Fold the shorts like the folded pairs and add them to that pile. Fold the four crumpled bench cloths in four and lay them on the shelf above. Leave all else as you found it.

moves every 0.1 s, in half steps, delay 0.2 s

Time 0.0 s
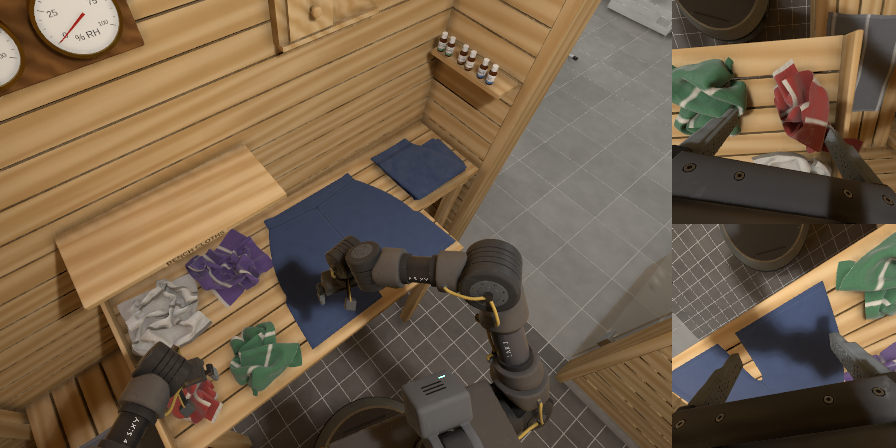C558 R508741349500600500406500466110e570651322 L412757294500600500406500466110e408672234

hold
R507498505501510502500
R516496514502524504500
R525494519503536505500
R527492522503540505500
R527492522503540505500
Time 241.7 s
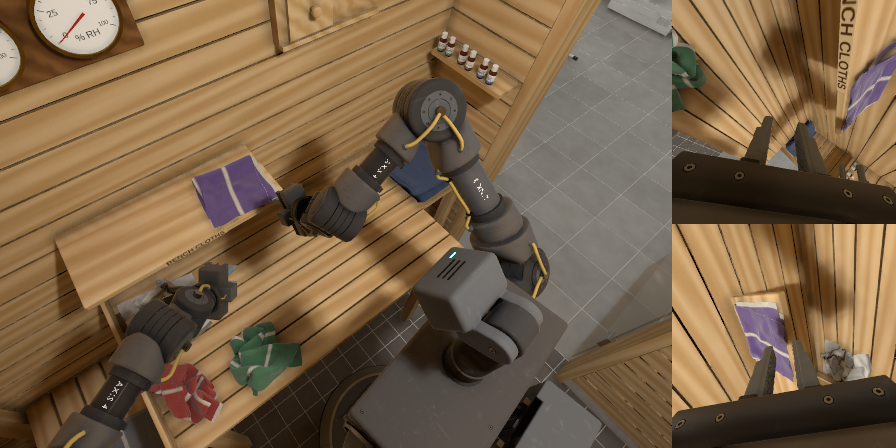C558 R468691386450567555540574447022e539607377 L441709347512574566507433573032e410648243

L519562457484524530500
L521572453484522530500
L525580447481524530500
L528586444481524530504e501514547
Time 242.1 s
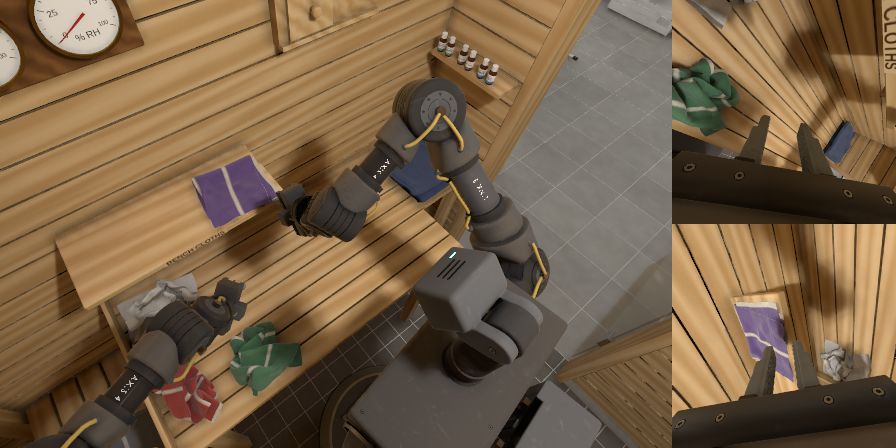C558 R468691386450567555540574447022e539607377 L444721339506583556533445577035e410647247

R500500500 L526588445484524530500e503518555
L526588445484522530500
L527586446484524530500
L527588446481524530504
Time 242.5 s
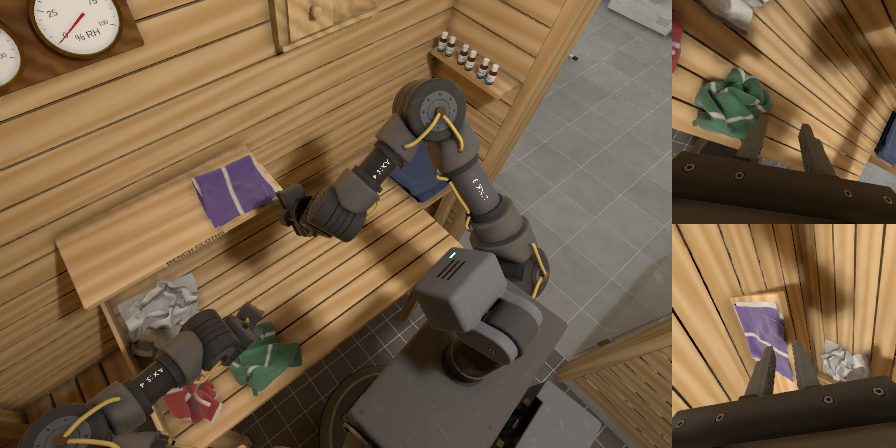C558 R467691385450567555540574447022e539607377 L449738328496589546555463575039e411650256

L526588449481524530500
L527590451482522531500
L528592453484522530500e559564645
L522572464488518524500
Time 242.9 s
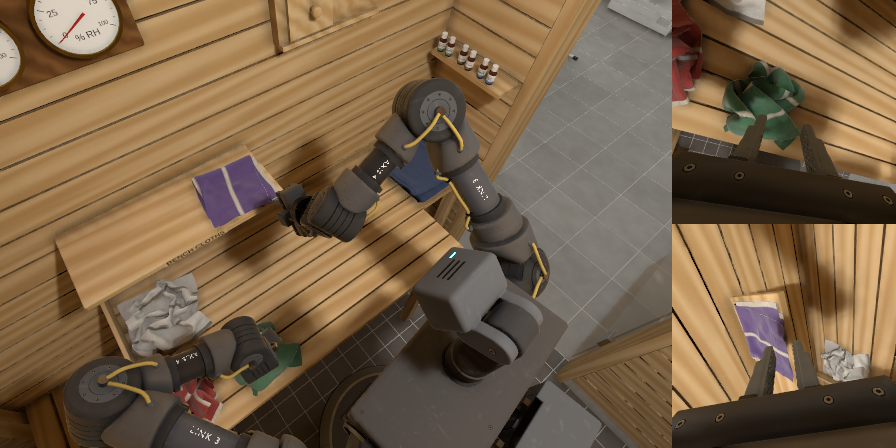C558 R467691385450567555540574447022e539607377 L454755317484592537572485568043e413658272

L511536481493510513500
L504510494497504504503
hold
L499500498
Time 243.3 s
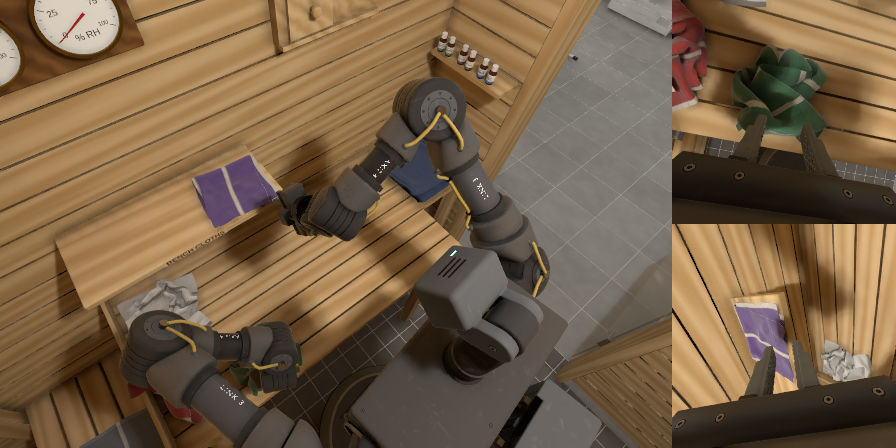C558 R468691386450567555540574447022e539607377 L457767311476591533580500560043e423668294

hold
hold
hold
hold
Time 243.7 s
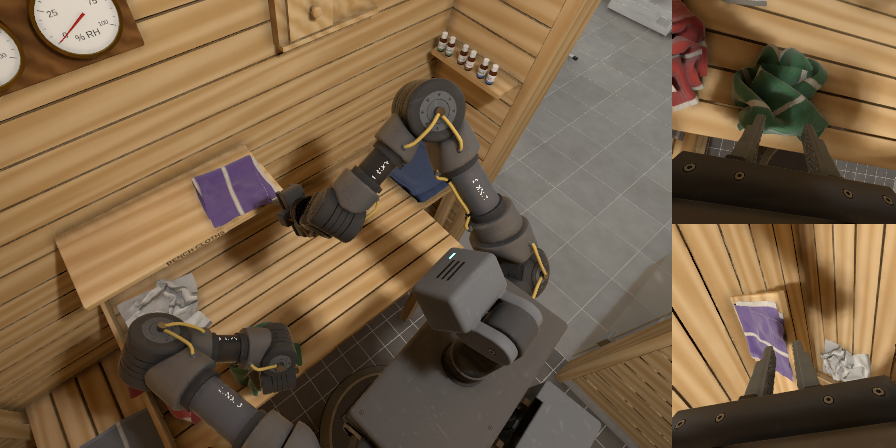C558 R467691385450567555540574447022e539607377 L457767311476591533580500560046e423668294

hold
hold
hold
L501500502
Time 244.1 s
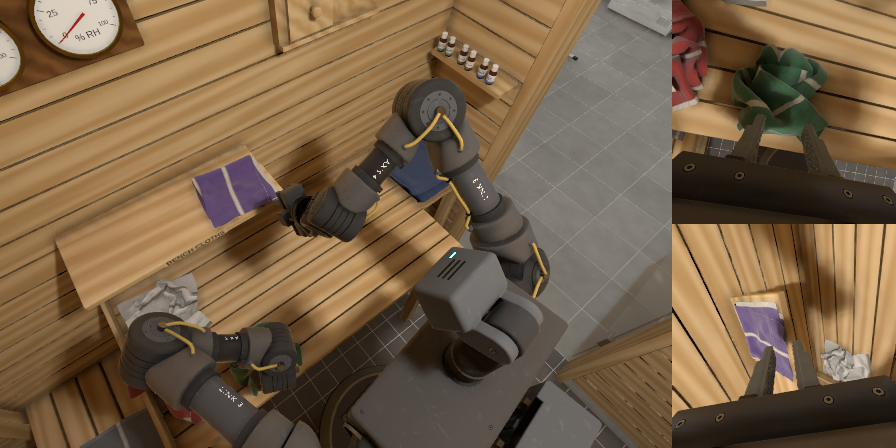C558 R467691385450567555540574447022e539607377 L457767311476591533580500560046e423668294

L499500503
hold
hold
hold
hold
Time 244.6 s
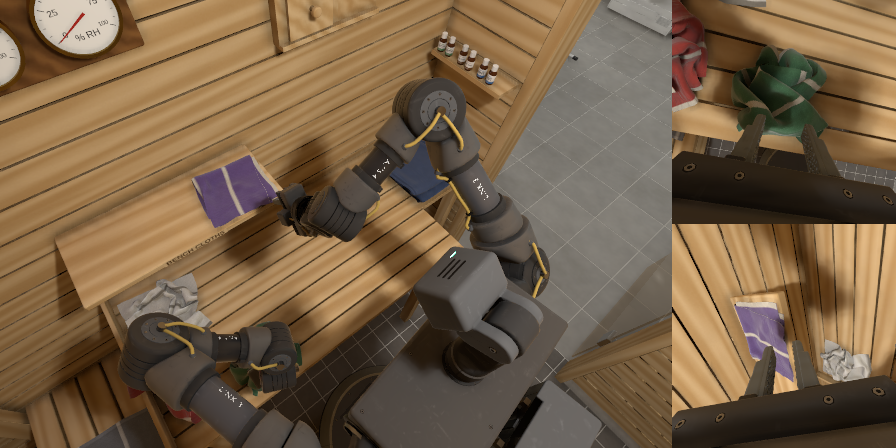C558 R468691386450567555540574447022e539607377 L457767312476591533580500560046e422668293

L506526499501496502497
L512552501502492504500
L514568502504490504500
L513566503504490504500
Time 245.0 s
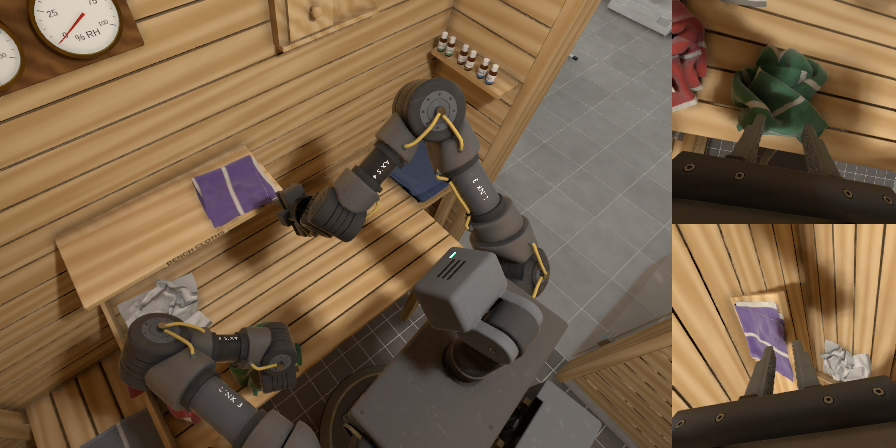C558 R468691385450567555540574447022e539607377 L457768311475591533580500561046e423670295

L513568500504490503500
L513562500504490503500
L509542500
L504516500501498502497
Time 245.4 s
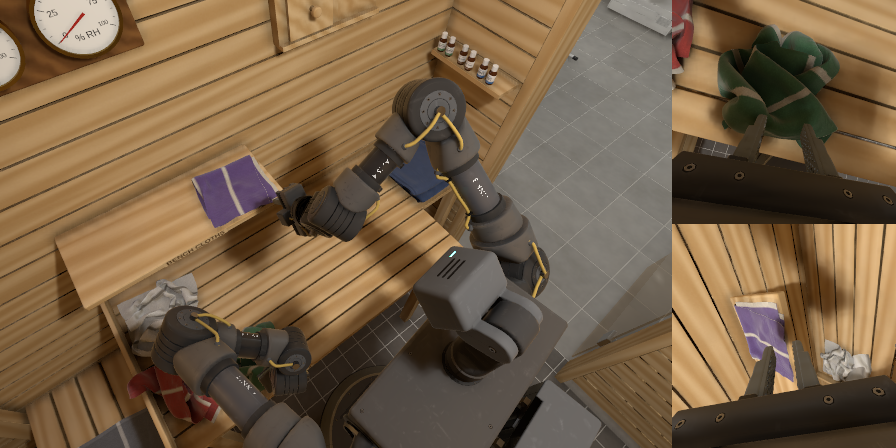C558 R468691386450567555540574447022e539607377 L460782312471590533575500566043e430684302

hold
hold
hold
hold
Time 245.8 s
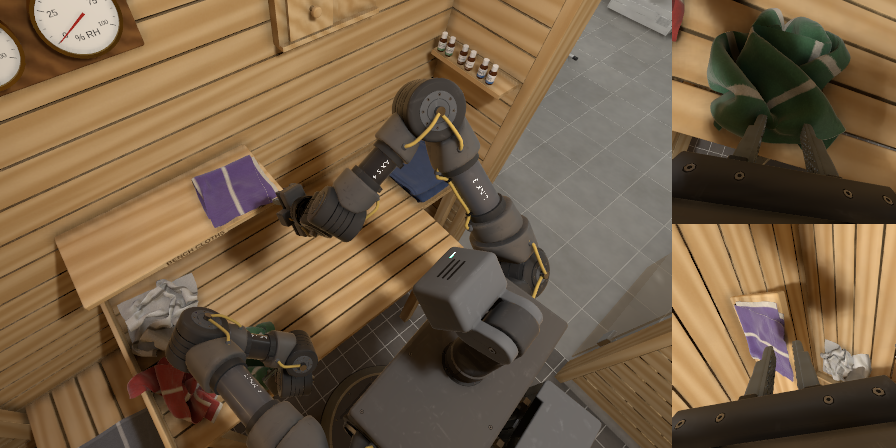C558 R467691385450567555540574447022e539607377 L461787312469589533573500568041e433690305

hold
L502508499
L501518497
L503522496e500518496
L503522496e502520495
L505522497e502522495
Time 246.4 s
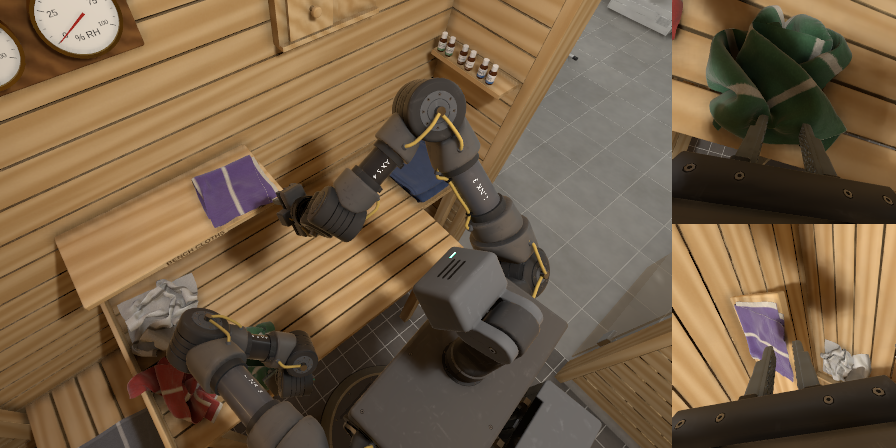C558 R468691386450567555540574447022e539607377 L461789312469589533573500568040e433692304

L503520496e496518488
L501514497e498510492
Le500504496
L501506497500500500493
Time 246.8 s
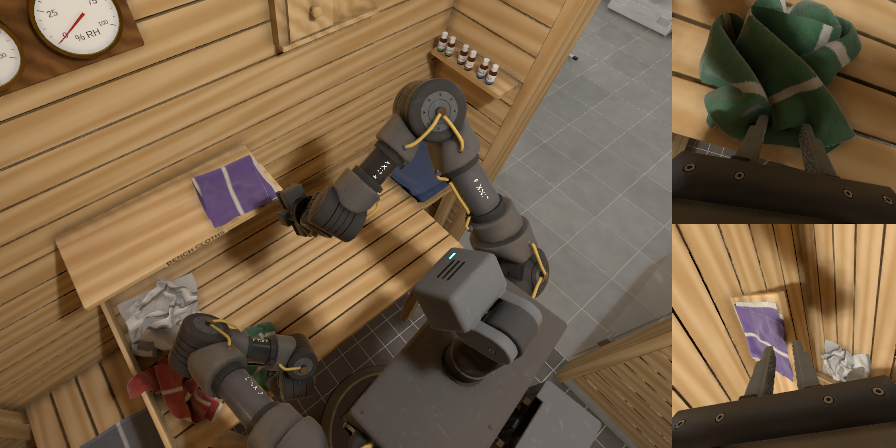C558 R468691386450567555540574447022e539607377 L462793311469589533573500568040e433695303

hold
L499506498
hold
L499504498498500501494
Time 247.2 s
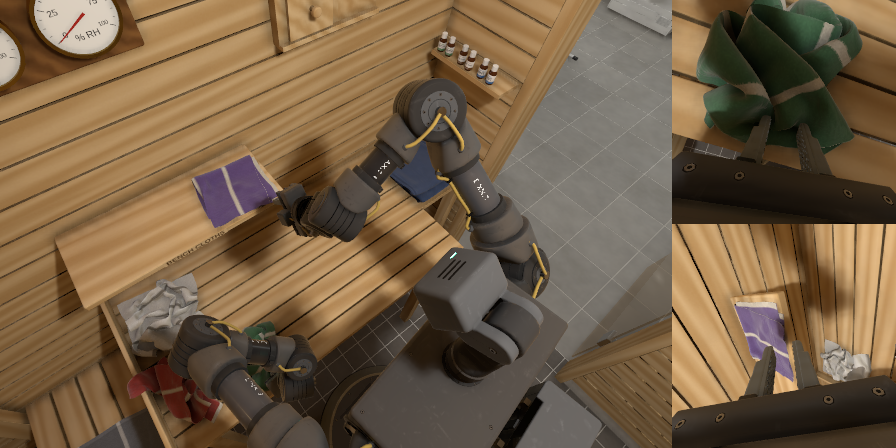C558 R468691386450567555540574447022e539607377 L462793311469589534573499568034e433696302

hold
L497506499498500501494
Le492508488
L497504499497498499494
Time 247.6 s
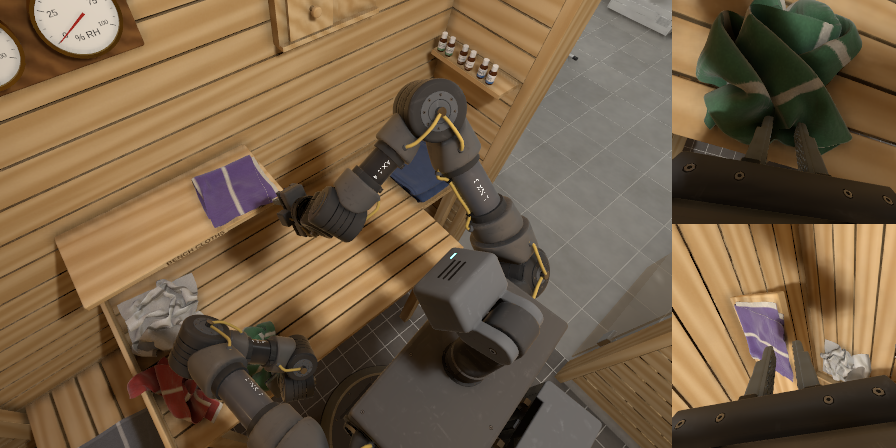C558 R468691385450567555540574447022e539607377 L462793311469589534573499568028e433696303

Le494510487
L496504500498500501493
hold
L497504499498500501497
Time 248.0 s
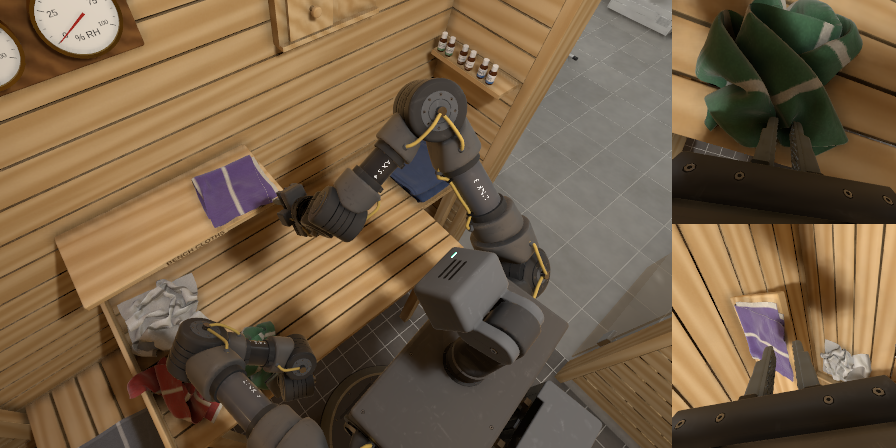C558 R468691385450567555540574447022e539607377 L462793311469589533573499568017e431696301

hold
L497504499500500500500
hold
L497504499500500500495
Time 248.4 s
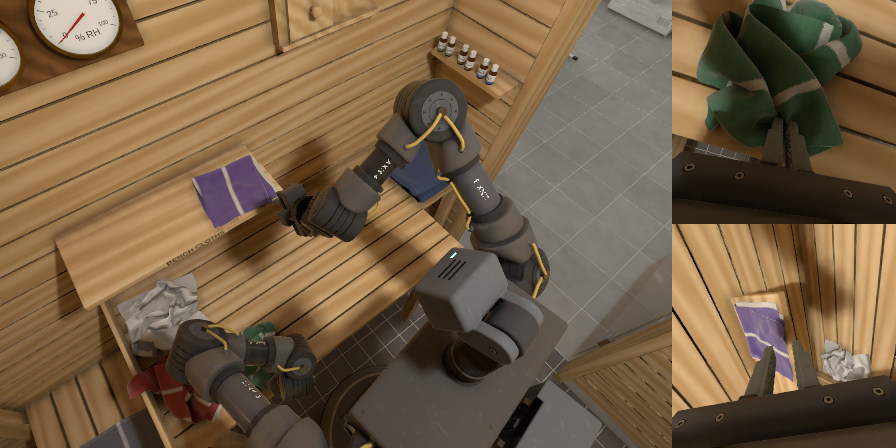C558 R468690386450567555540574447022e539607377 L462793311469589533573500568005e431697300

hold
L498504501
hold
hold
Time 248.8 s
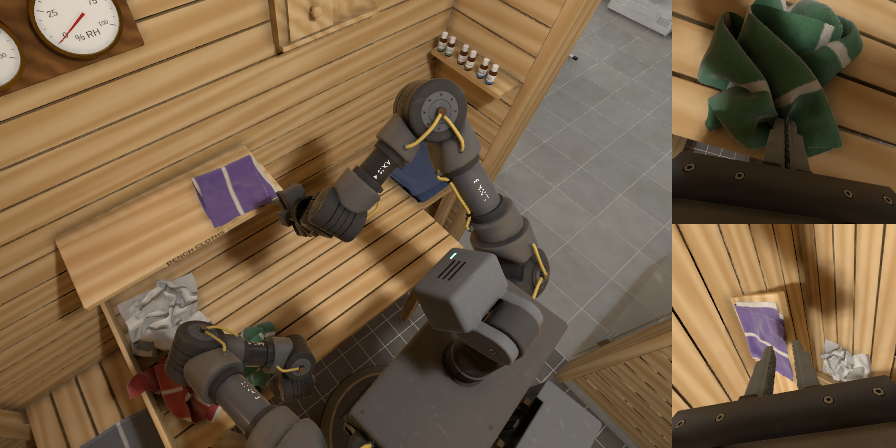C558 R468690385450567555540574447022e539607377 L462793311469589534573500568002e431697300

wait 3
R503502501493498504500 L493484508496498497500
R508504503487496506504 L488462517493498495500
R512504505485496510500 L487448522492498493500
R513504504485496510504 L489446523493498495500
R515506499485494510500 L488446521495496494500
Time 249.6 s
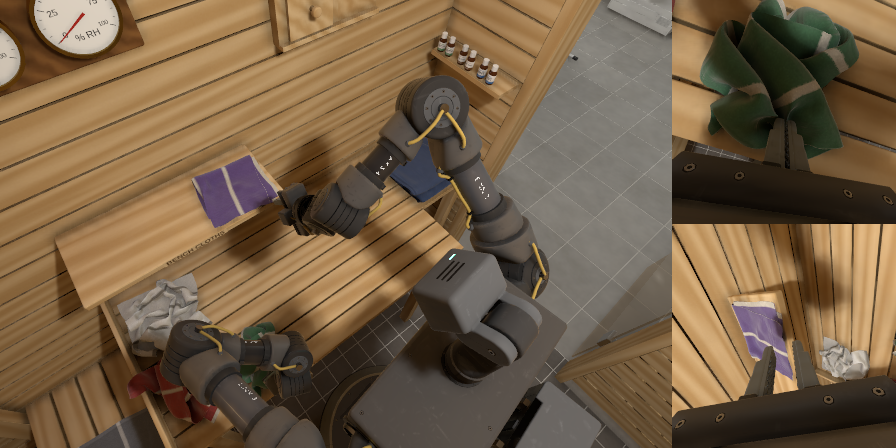C558 R468691385448568552539573444025e542607381 L460790313470590531573500569002e429692299

R515504499485494510500 L488444521494496492500
R515506499483494511500 L487442522494494492500
R516506501481494512504 L484440526492492493500e490426489
R521506501478492513500 L483436529492488493500e495420489
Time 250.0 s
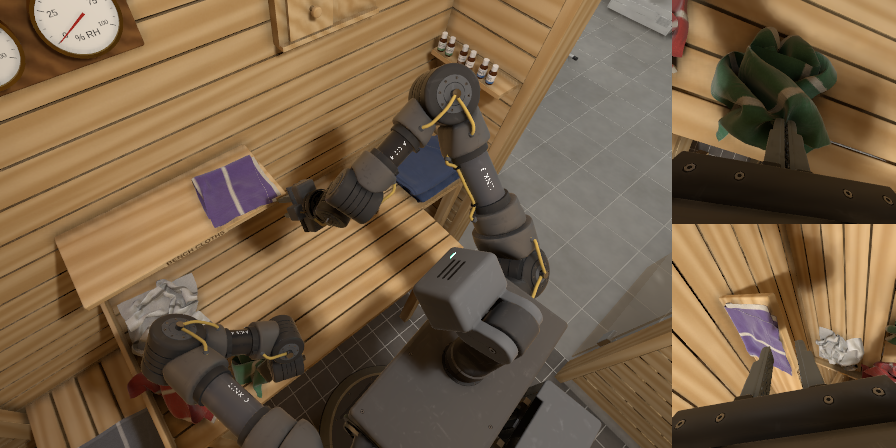C558 R471692386441569543536570438029e549609390 L458779317474593527571500570002e425679297

R523506502476492514503 L482430531493484490500e494422483
R527508500476492514500 L483430533493480490500e495426480
R526508498476492514500 L479428535494480492500e497428481
R525508496476492514500 L480430532494480492500e504434485
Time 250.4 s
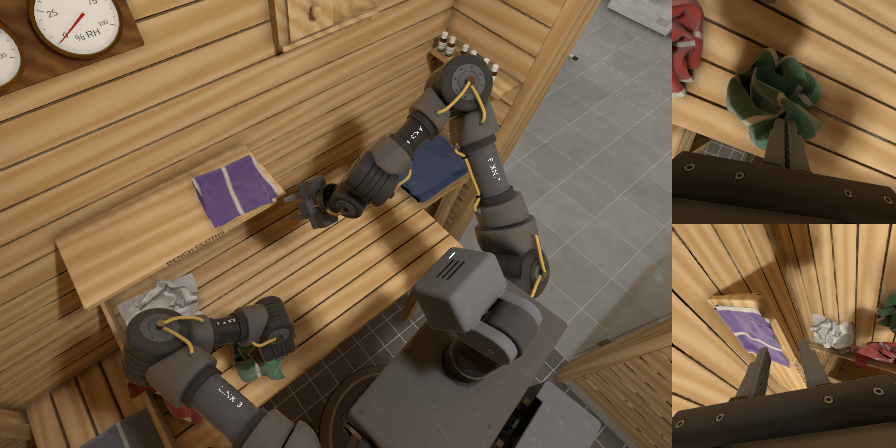C558 R475693386434568530534563430036e559614401 L455767322477595520566500575002e423665294

R525510496476492514504 L482428531494482492500e505436484
R524510495476490514500 L485428532493482490500e504440482
R521510494476490514500 L487428531493480490500e509444487
R518510491474490515500 L488424529496474491500
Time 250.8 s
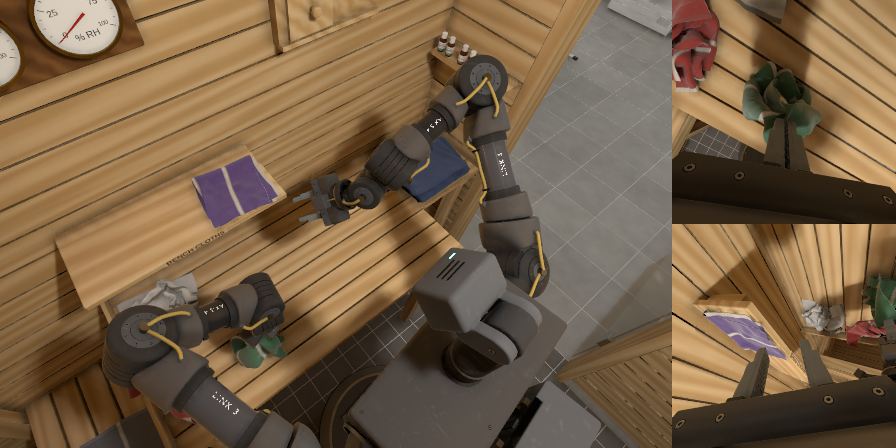C558 R480695385426565516532555422040e573624413 L451752329481597513555500584002e424651291

R515510490476492514504 L489424528498470492500
R515510490476492514500 L490422525498466492500
R514510488476492514500 L491420527498464492500
R514510488476492514500 L493420526498464492500
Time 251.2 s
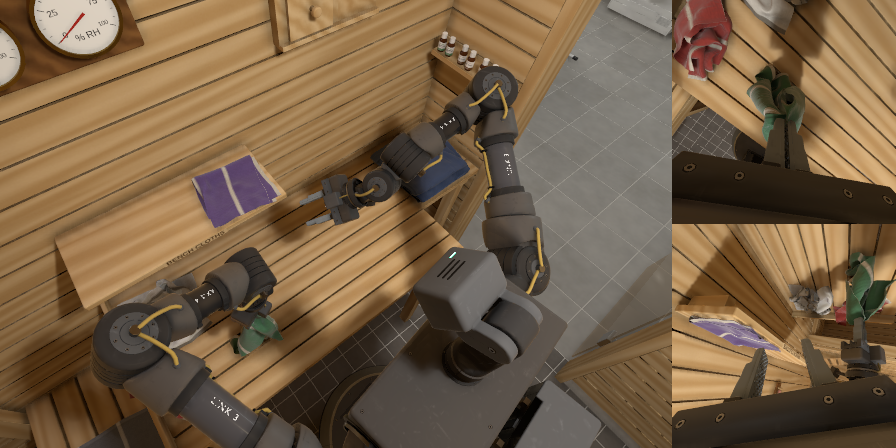C558 R483697384419559501531544416044e586637422 L449738335486599507540499591002e425640288

R514512488476492514505e548562516 L495420525498464492500e525448496
R512512487476492514500 L496420524497464490500e532440497
R510512488476492514500 L496418524498464492500e540434495
R509512487476492514500 L497420521498466492500e536444495
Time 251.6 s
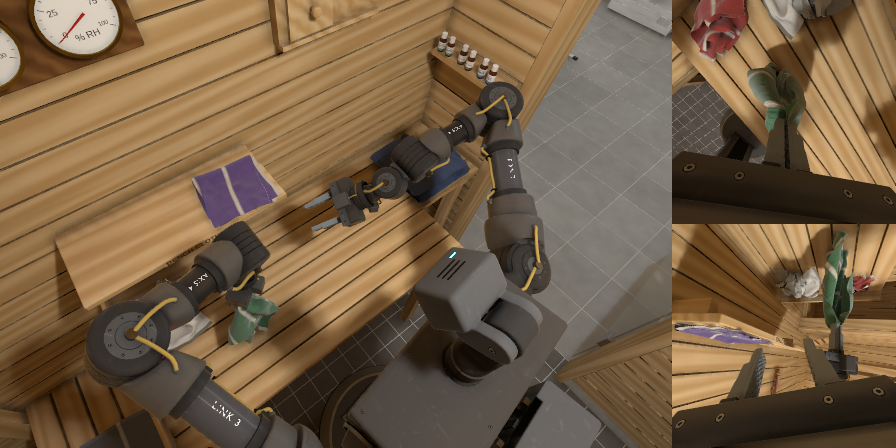C558 R486699382414549487532533411049e596651427 L447722340490599503517499599002e429631287

R507510487476492514504 L497418521500466491500e534452496
R505508488478492513500 L499418521500466491500e535452494
R503510487478492513500 L499420521501466493500e538452495
R503508487479492515500 L500420518502468495500e536458495
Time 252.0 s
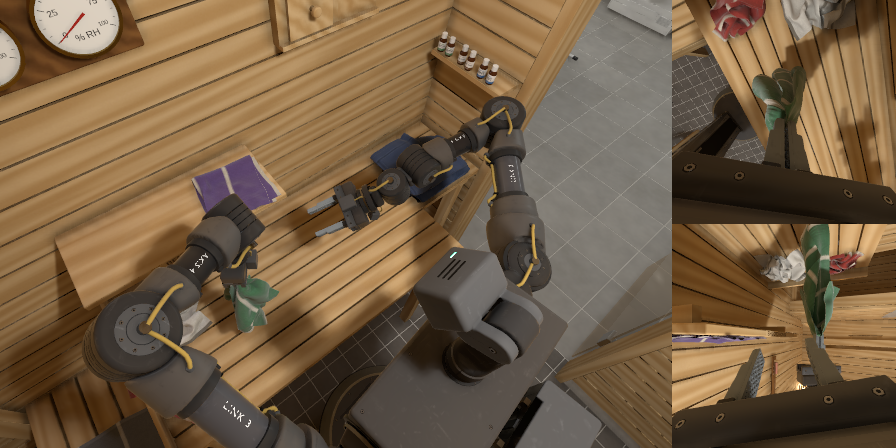C558 R488701379411538476534522409053e603662428 L447706345496600500493500600002e436620286

R501508488479492515505 L500418518504468494500e536462495
R498508487478492513500 L502420517504468494500e541460497
R497508486478492513500 L502420517503466492500e548456498
R496510484478492513500 L504420516501468493500
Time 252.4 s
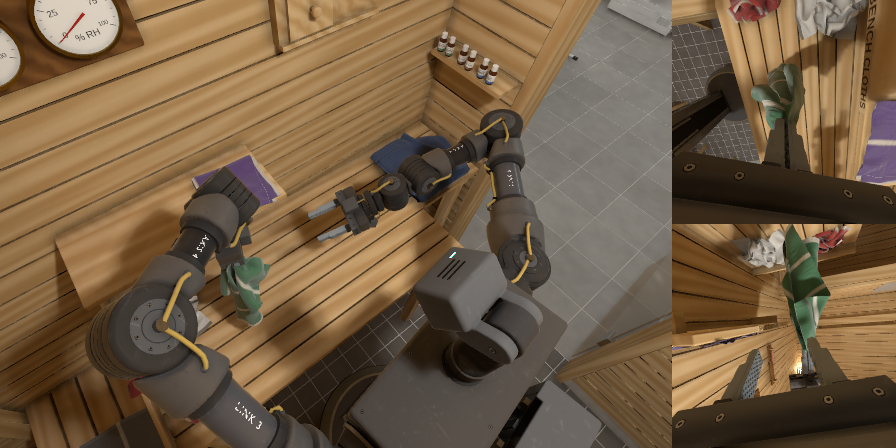C558 R488703377409525466537512408058e607672428 L447690349501600501471499596002e443611285

R496508487479494513500 L503424514502470495500
R496506491487496509500 L503448510503480496500
R498502496495498503503
hold
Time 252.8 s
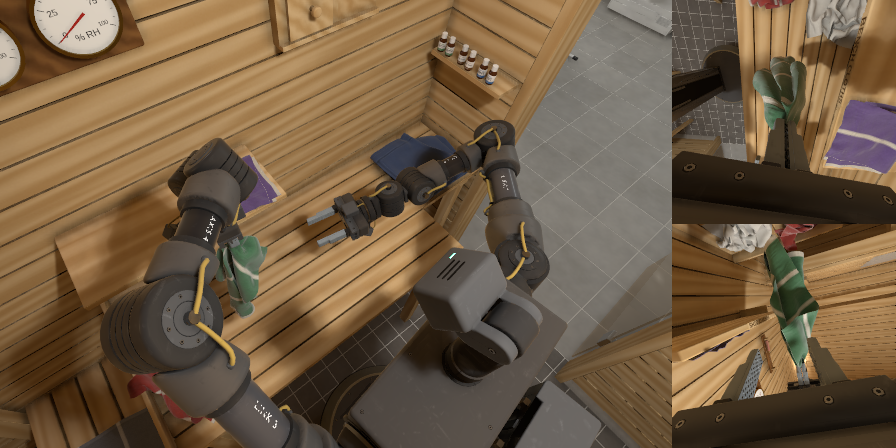C558 R488704374409511459541502409058e606680428 L448674352505600503450500587002e452604285

R499500498500500500500
hold
hold
hold
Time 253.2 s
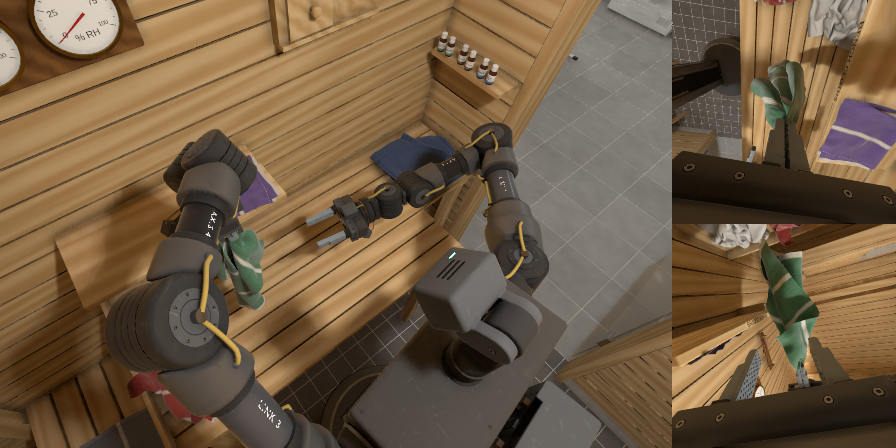C558 R487705374410509458542500409061e606682428 L447671352506600504447500585002e453603285

hold
hold
R497500499 L497500499
L497500499
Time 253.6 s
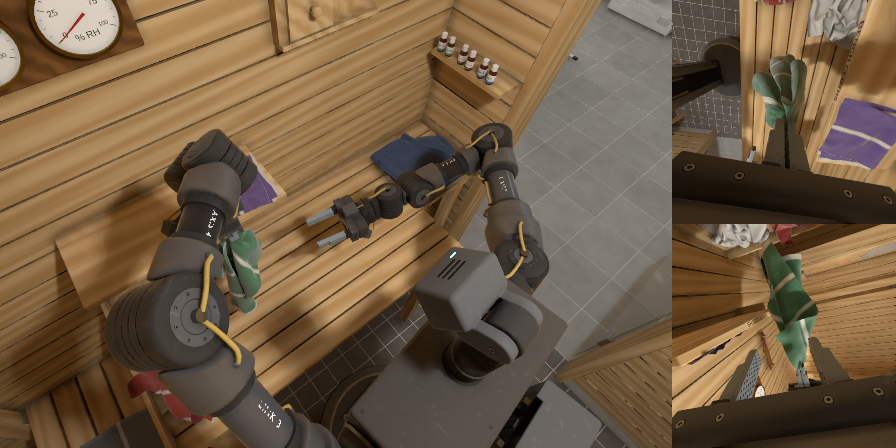C558 R487705374410508458542500409061e606682428 L448671353506600504447500585002e453603285

R498500501
hold
hold
hold
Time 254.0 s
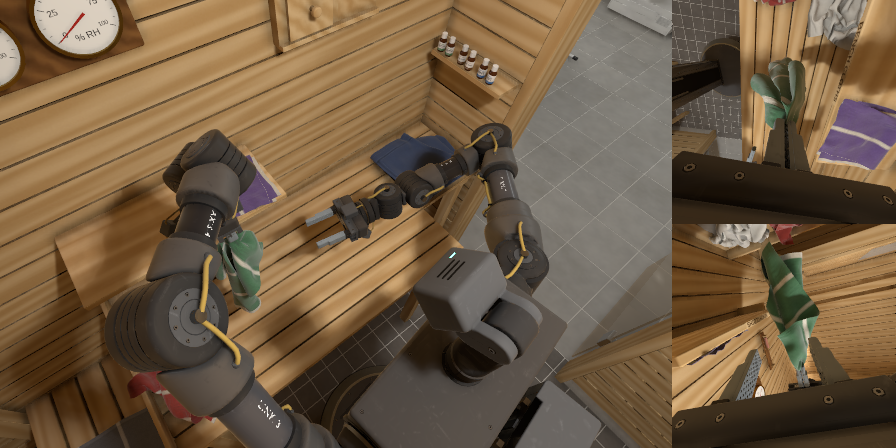C558 R487705374410508458542500409061e606682428 L447671352506600504447500585002e453603285

hold
hold
hold
hold
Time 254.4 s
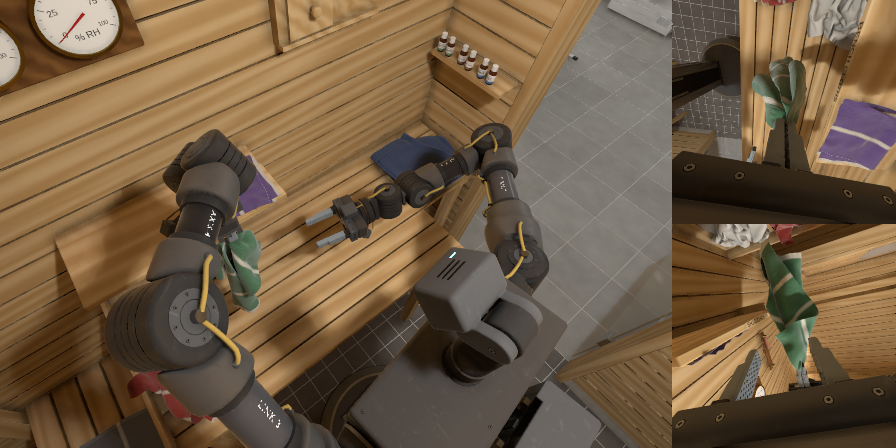C558 R487705374410508458542500409061e605682428 L447671352506600504447500585002e453603285

hold
hold
hold
hold
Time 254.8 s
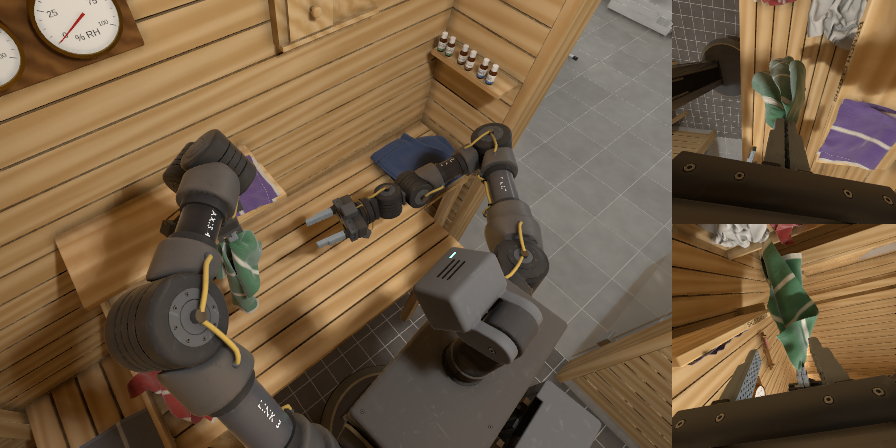C558 R487705374410508458542500409061e605682428 L447671352506600504447500585002e453603285

hold
hold
hold
hold
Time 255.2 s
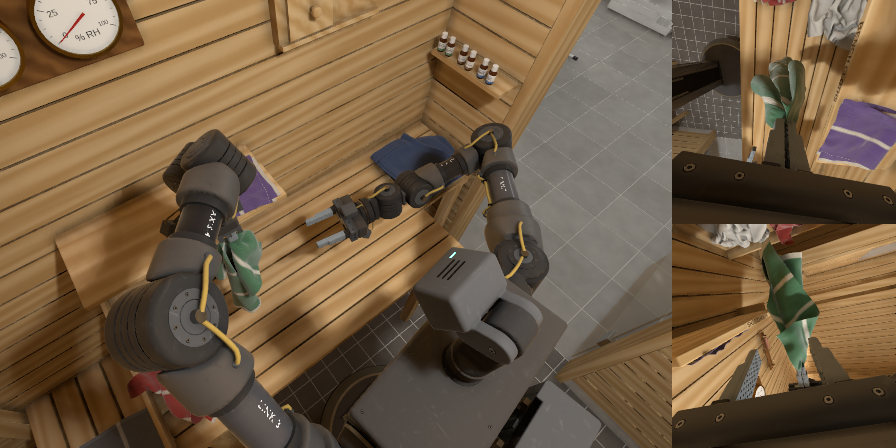C558 R487705374410508458542500409061e605682428 L447671352506600504447500585002e453603285

hold
hold
hold
hold
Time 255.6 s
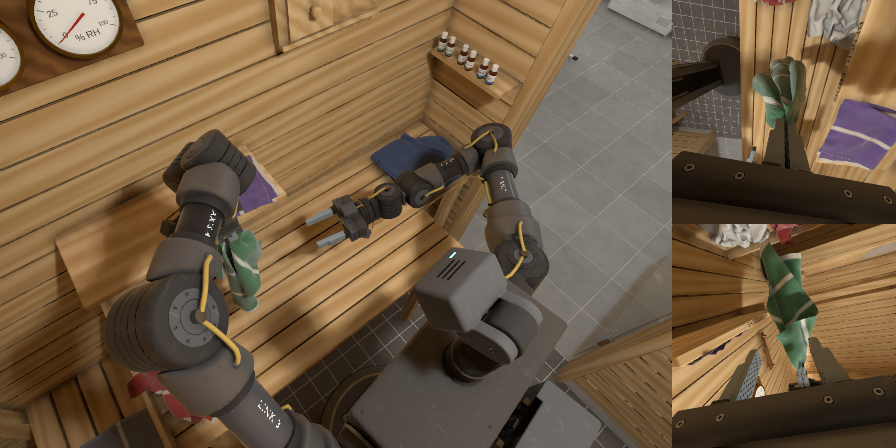C558 R487705374410508458542500409061e605682428 L447671352506600504447500585002e453603285

hold
hold
hold
hold
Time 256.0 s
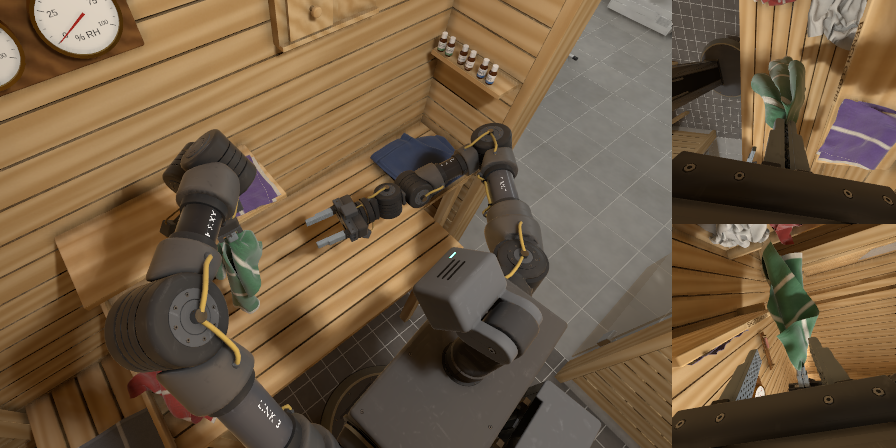C558 R487705374410508458542500409061e605682428 L447671352506600504447500585002e453603285

hold
hold
hold
hold
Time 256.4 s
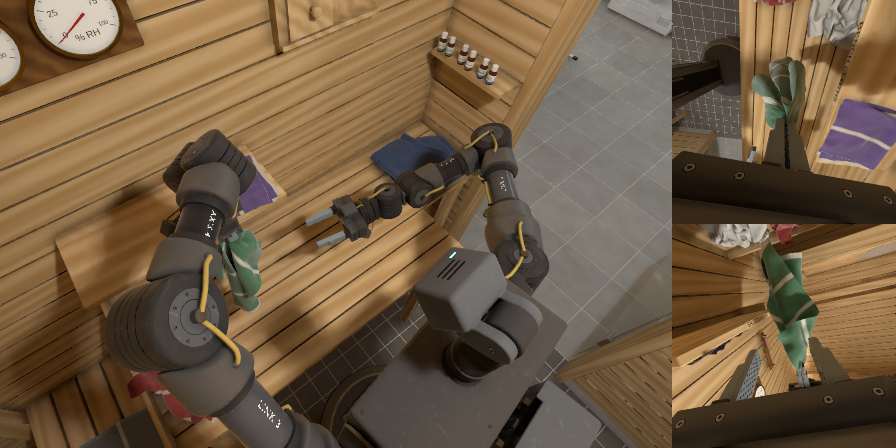C558 R487705374410508458542500409061e605682428 L447671352506600504447500585002e453603285

R498500492499500503500 L498500501498514501500
R495500485496500506500 L497500504498530501500
R492502479496500509500 L497500504500538500500
R491502482496500509500 L497500504500538500500
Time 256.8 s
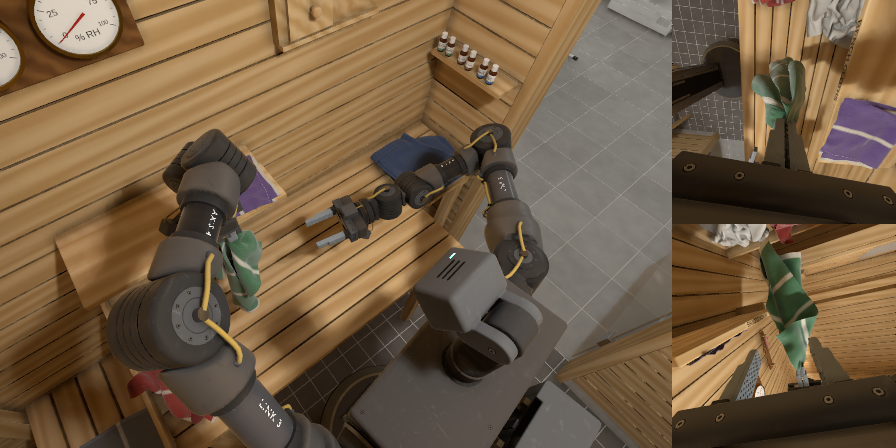C558 R487705373410507458542500409061e605682428 L447671353506600503452500588002e454603285

R490502480496500509500 L496500504500538500500
R492500479496500509500 L496498504500540500500
R492500479496500509500 L497498504500540500500
R492502479497500508500 L497500504500540500500
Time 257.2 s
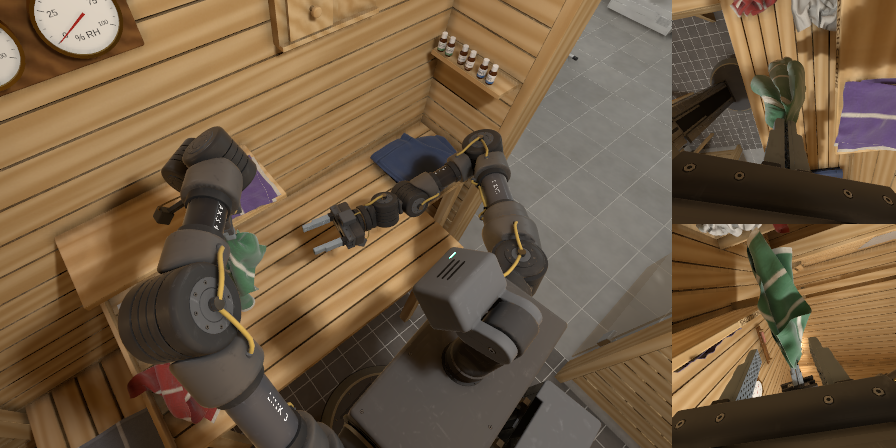C558 R485705370409500458542500409061e602687428 L446671354507600501477500597002e457602287

R492502479497500508500 L498500505500540500500
R493502481496500509500 L496500504500538500500
R493502481496500509500 L496500504500538500500
R491500482496500509500 L496500504500538500500
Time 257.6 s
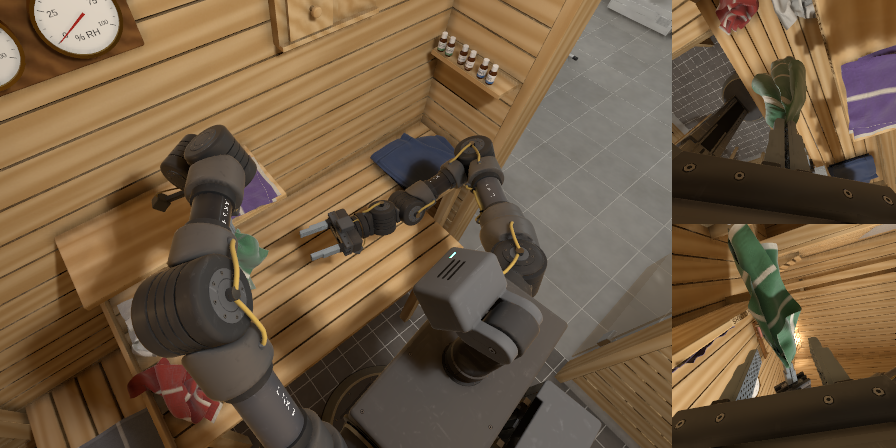C558 R483705366409494458542500409061e598692427 L446671355507600499505500600002e460602289

R490500480496500509500 L496498504500540500500
R492502479496500509500 L496498504502540499500
R493502481496500509500e479522493 L496500504502540499500
R493502481497500508500 L496500504500536500500
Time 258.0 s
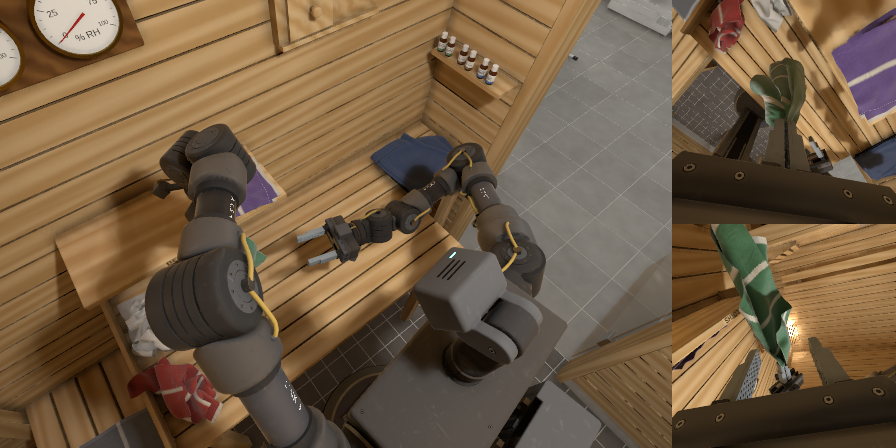C558 R481706362410487458542500409061e594698426 L445671356507600497531501595002e463601291

R494500487498500505500 L497500504500524500500
hold
hold
hold
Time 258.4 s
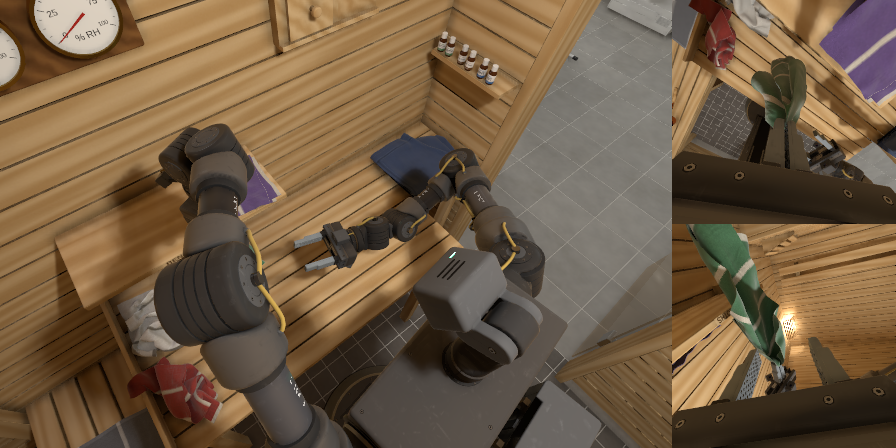C558 R480706359411483458542500409061e591702425 L444671356506600496550500587002e466601293

L501500497
hold
hold
hold
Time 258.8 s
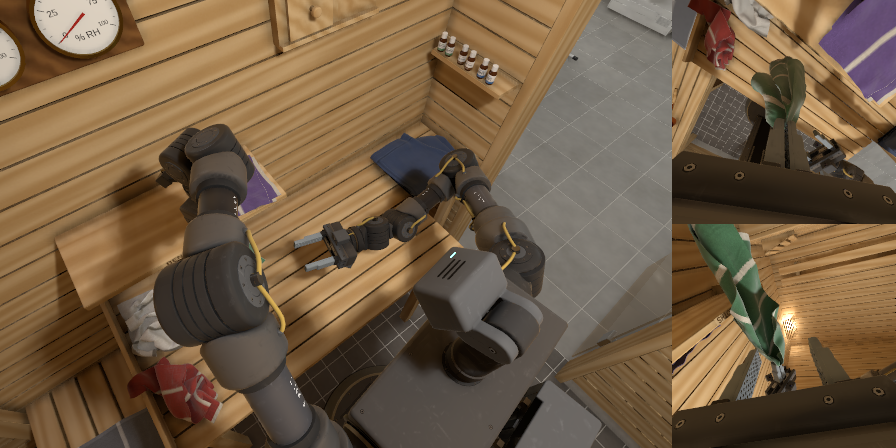C558 R480706359411482458542500409061e591702425 L444671356506600497550500587002e465601293

hold
hold
hold
hold
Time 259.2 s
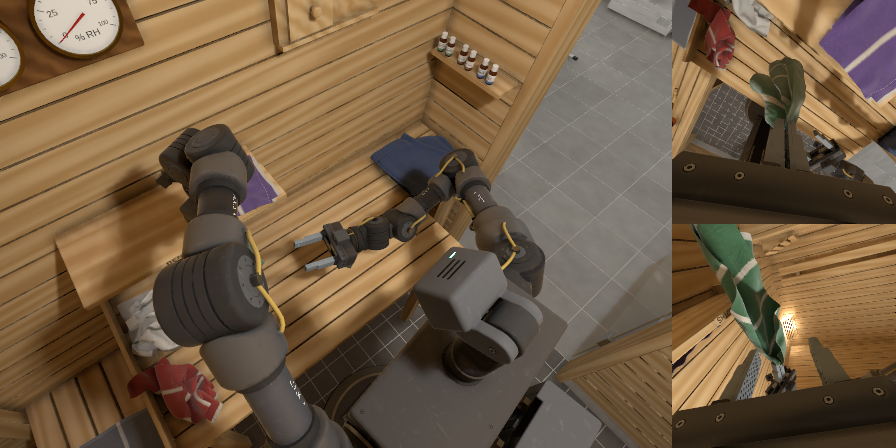C558 R480706359411483458542500409061e591702425 L444671356506600497550500587002e465601293

hold
hold
hold
hold
